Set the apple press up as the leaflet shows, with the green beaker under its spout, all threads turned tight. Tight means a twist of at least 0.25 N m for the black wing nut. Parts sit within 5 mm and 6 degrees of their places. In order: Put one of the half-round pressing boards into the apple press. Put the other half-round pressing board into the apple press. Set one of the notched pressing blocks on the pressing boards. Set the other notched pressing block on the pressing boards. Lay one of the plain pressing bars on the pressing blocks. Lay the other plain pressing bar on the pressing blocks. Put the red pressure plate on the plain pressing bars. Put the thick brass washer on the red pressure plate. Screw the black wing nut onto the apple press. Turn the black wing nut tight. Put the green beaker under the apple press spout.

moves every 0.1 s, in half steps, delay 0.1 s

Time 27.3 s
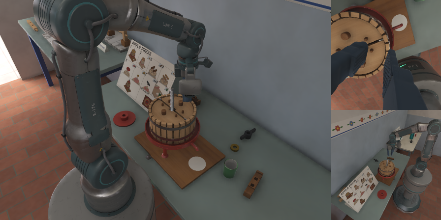C541 R513643423501600499494499400030e451539362

R578566465502572498500
R576566465501572498500
R575566462501572497500
R576566463501572497500
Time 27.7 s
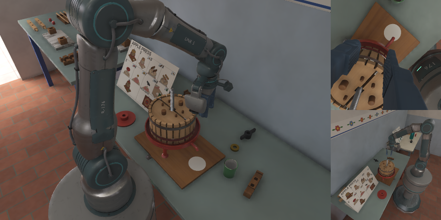C541 R531658415500600499441499419041e465542370

R578566464500572497500
R576566464500572497500
R576568465500572497500
R576566466501572498500
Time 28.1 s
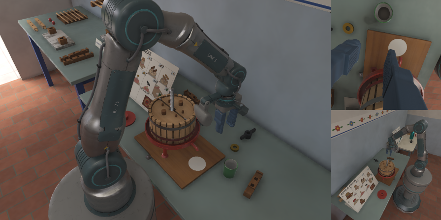C541 R544669409500600499412500452041e477545374

R576566465501572498500
R576566466501572498500
R576566465500572498500
R576566466500572498500
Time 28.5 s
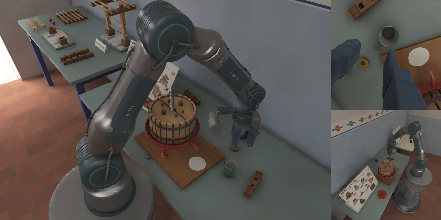C541 R560683402500600499400500501041e493553376

R576566467500572498500
R571570469500568498500
R564574472501560497500
R545572479501544497500
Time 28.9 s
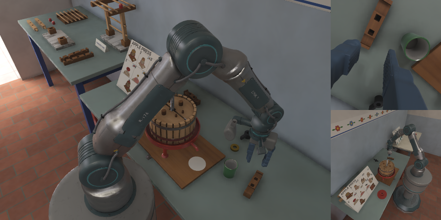C541 R577699395499600500415500553041e513567376

R522562489501522497500
R504540499
R497518502499500498500
hold
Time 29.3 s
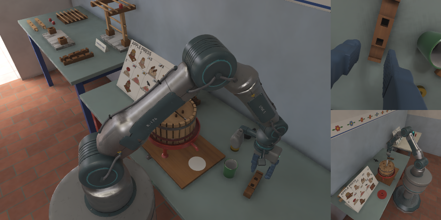C541 R580709394500600500421500561041e518573377

R497496500500500500500
hold
hold
R498498501
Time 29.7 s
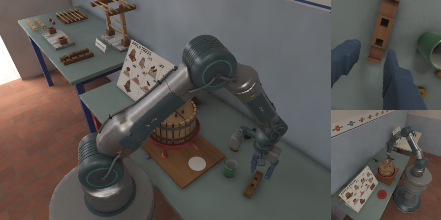C541 R580709394500600500421500561041e518573377

hold
R497498502
hold
R497498502
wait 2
R498496501
R498500501
R497514500
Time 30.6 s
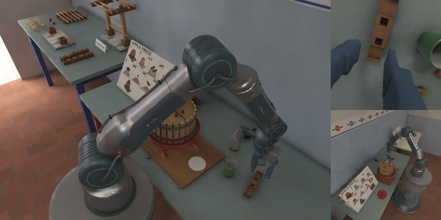C541 R580709394500600500421500561041e519574377

R497534500
R497548500
R499552498
R500538497
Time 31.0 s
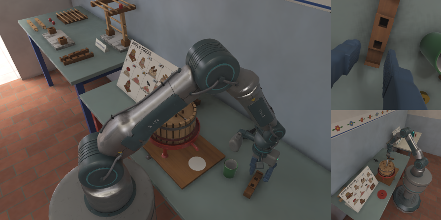C541 R580715394500600500421500561041e521577378

R502522496502502499460
R502506499
hold
R498496501
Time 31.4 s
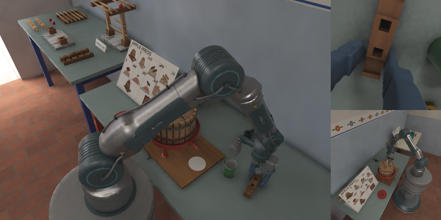C541 R580721393500600500421500562027e524581378

R497494500
R497478500
R496454501
R485422509
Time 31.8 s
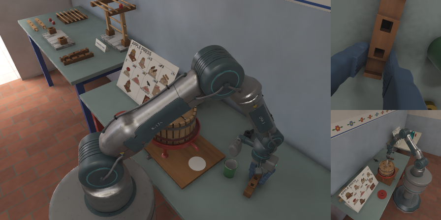C541 R580719393500600500421500562027e523578378

R467400520500502500500
R449394532498506501500
R435400540498506501500
R427408546498508501500
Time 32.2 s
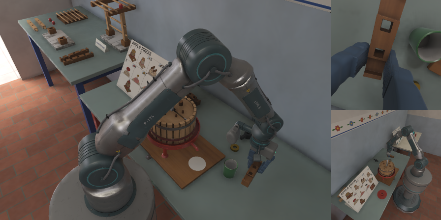C541 R575702397501600500422500563027e513568378

R423412548500508500500
R421414549501508502500
R420414548501508502500
R421414549500508503500
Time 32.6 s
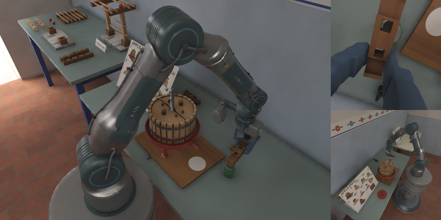C541 R558683407501600500426501568027e491553378

R420416549500508503500
R421416550500508503500
R420416550501508501500
R418420551501508501500
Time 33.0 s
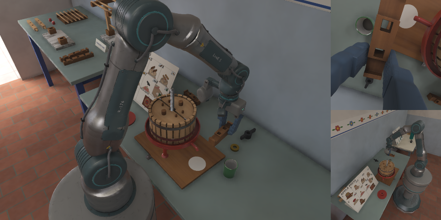C541 R545668416501600500430501571027e479547377

R412430554500508503500
R404450558500510503500
R401472561499510501500
R414494552502508501500
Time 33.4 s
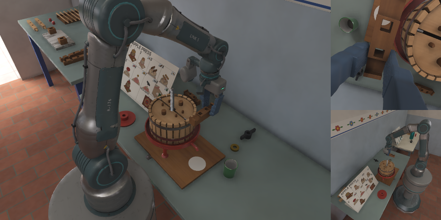C541 R525654428501600499435501576027e463542374

R435508542502506501500
R455524533
R466532532500502503500
R471530530
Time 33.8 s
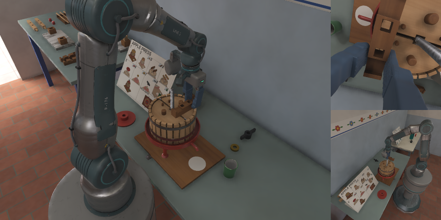C541 R514656436501600499438501579027e461542375

R474520526
R483510515
R493502505
R498498499500500500500
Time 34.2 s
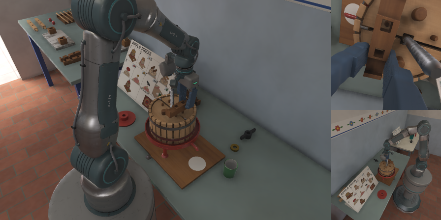C541 R509661442500600499438501579027e462543379

hold
hold
R500502497
R501506498
R501508498503502500500
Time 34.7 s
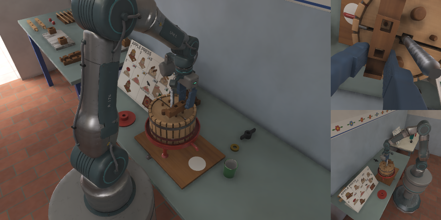C541 R509661442500600499438501579027e462543379

R500510497
R498510496
R498512499
R500514500
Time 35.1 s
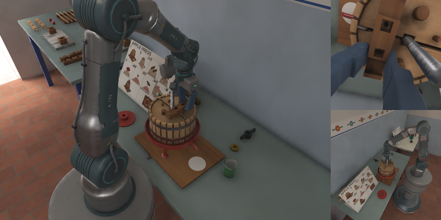C541 R509664441500600500439500579027e463543380

R498516499
R498512499
R498508499
R500502497
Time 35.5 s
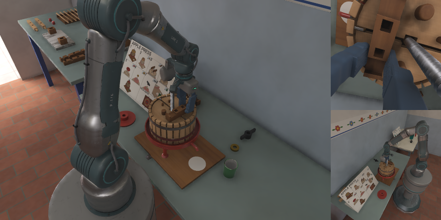C541 R509667442500600500439500579027e464544382

hold
hold
hold
R498500499500500500511
hold
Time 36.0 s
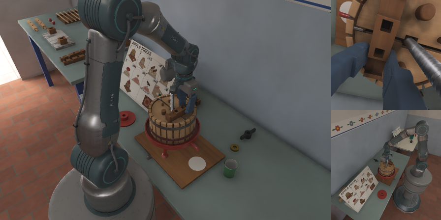C541 R509667442500600500439500579027e464544382

hold
hold
R498496499
R497492500
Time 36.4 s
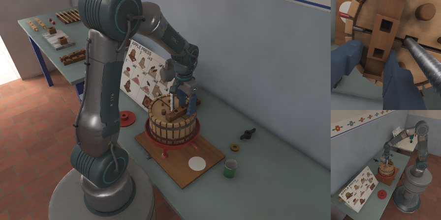C541 R509668442500600500439500579038e464544382

R496482502
R497468500
R498444499
R500416497
